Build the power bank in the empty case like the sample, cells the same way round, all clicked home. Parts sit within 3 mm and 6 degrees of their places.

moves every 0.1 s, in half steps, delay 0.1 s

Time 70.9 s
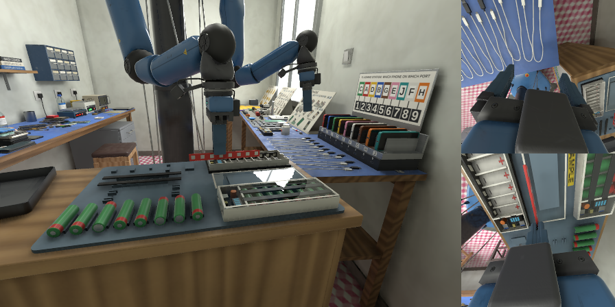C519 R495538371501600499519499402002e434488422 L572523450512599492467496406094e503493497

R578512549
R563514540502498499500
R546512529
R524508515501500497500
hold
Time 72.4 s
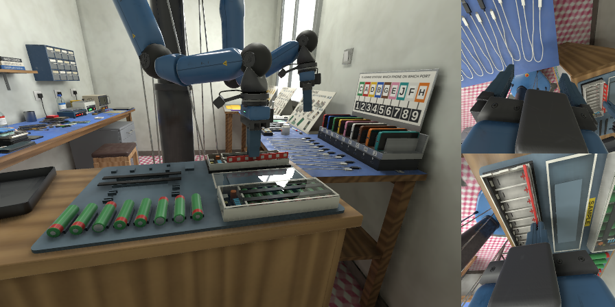C519 R515545383502600501520500402002e444484423 L572523450512599491467496406094e503493497

R502514499
R502506499500500500510
hold
R500500500
hold
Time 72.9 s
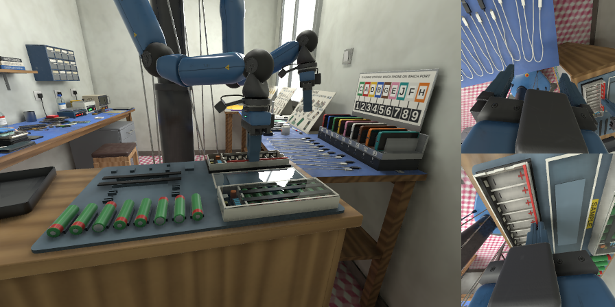C519 R515548382500600500520500402002e446483422 L572523450512599491467496406094e503493497

R500500500
hold
hold
R493498533500500500540
R486498562
R488498547
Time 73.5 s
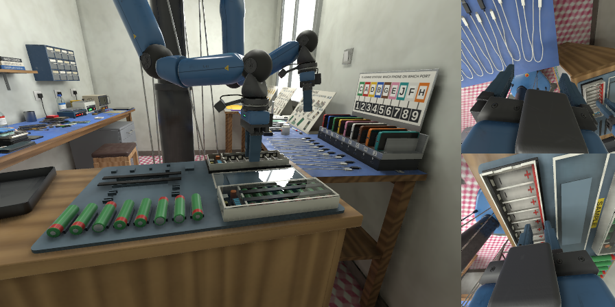C519 R514548387500600500520500402034e445484424 L572523450512599492467496406094e503493497

R497498517
hold
hold
hold
hold
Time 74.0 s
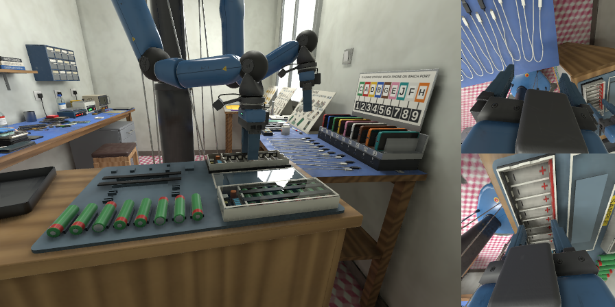C519 R513548391500600500520500402052e442486427 L572523450512599491467496406094e503493497

hold
hold
R498500501
R498500501
hold
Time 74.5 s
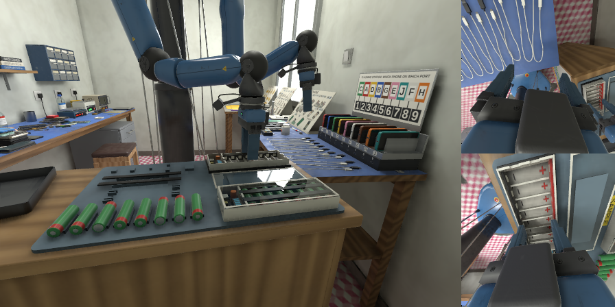C519 R513548391500600500520500402052e442486427 L572523450512599491467496406094e503493497

hold
R500506500
R498514501
R498518501
R500516500
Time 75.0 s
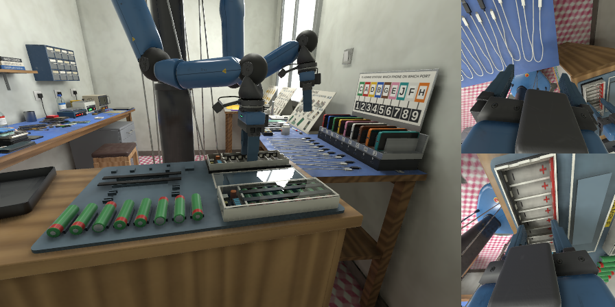C519 R513549391500600500520500402052e442486427 L572523450512599491467496406094e503493497

R500514500
hold
hold
hold
hold
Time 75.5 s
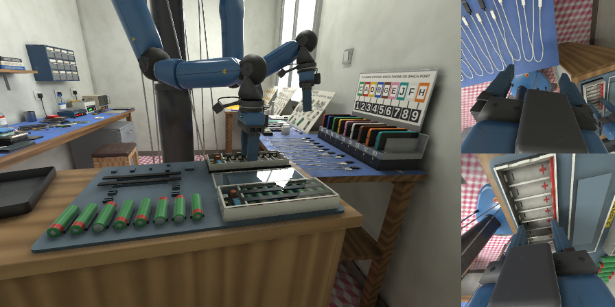C519 R513550391500600500520500402052e442486427 L572523450512599491467496406094e503493497

hold
hold
hold
R500494500
R498474497500500500519
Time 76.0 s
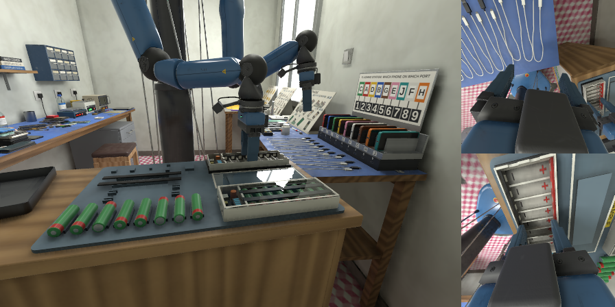C519 R513549391500600500520500402052e442486427 L572523450512599491467496406094e503493497

R491462480500500500500
R477464458
R465474437
R459486421
R458494415
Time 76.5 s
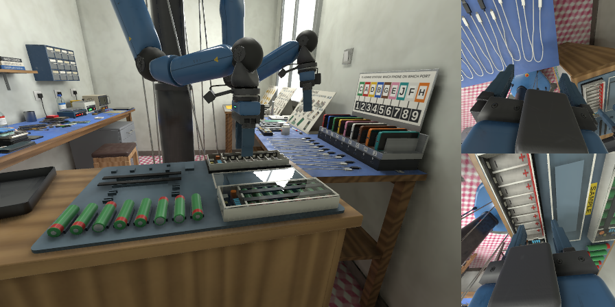C519 R507542380500600500520500402052e440486424 L572523450512599491467496406094e503493497

R458500415
R456502416
R456500416
R456498416
R456500416
